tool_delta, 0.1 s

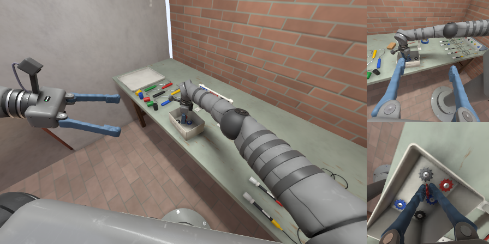R 1 601 555, -8 100 2, 18 0 98, 7. L -202 255 266, 83 46 31, 32 7 -95, 124. Camera 625, 0 74 67, 100 0 0

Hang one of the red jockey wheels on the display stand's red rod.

R500502498500500500493
